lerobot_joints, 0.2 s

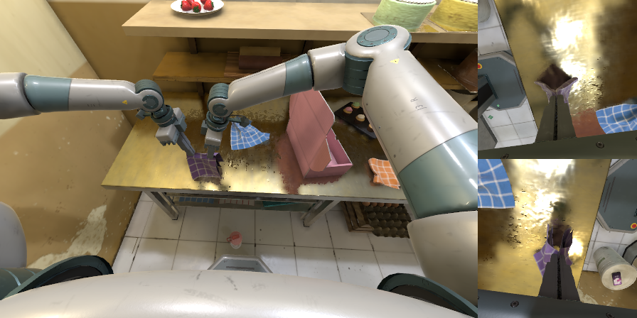R joints 95 4 -112 97 92 -54 3, 535 136 125, 1 24 -97, -100 3 0, 3. L joints 93 50 -109 114 -89 61 150, 543 216 125, 0 -24 -97, 100 -2 0, 2. Torso joints 779. Base. Head 3 54. Camera 129 6 674, 58 3 -81, 5 -100 0
{"right_j1.pos": 95.4, "right_j2.pos": 4.3, "right_j3.pos": -111.9, "right_j4.pos": 96.5, "right_j5.pos": 92.3, "right_j6.pos": -53.8, "right_j7.pos": 2.9, "right_grip.pos": 2, "left_j1.pos": 92.7, "left_j2.pos": 50.5, "left_j3.pos": -109.2, "left_j4.pos": 113.7, "left_j5.pos": -88.8, "left_j6.pos": 61.4, "left_j7.pos": 149.7, "left_grip.pos": 1, "t1.pos": 778.7, "forward.pos": 0.0, "left.pos": 0.0, "turn_left.pos": 0.0, "pan.pos": 2.9, "tilt.pos": 54.3}

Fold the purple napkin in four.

{"right_j1.pos": 96.9, "right_j2.pos": 3.5, "right_j3.pos": -111.0, "right_j4.pos": 99.4, "right_j5.pos": 92.1, "right_j6.pos": -54.6, "right_j7.pos": 6.6, "right_grip.pos": 0, "left_j1.pos": 94.2, "left_j2.pos": 53.2, "left_j3.pos": -108.9, "left_j4.pos": 117.7, "left_j5.pos": -88.5, "left_j6.pos": 62.9, "left_j7.pos": 150.9, "left_grip.pos": 0, "t1.pos": 778.7, "forward.pos": -0.1, "left.pos": -0.1, "turn_left.pos": 0.0, "pan.pos": 2.8, "tilt.pos": 54.3}
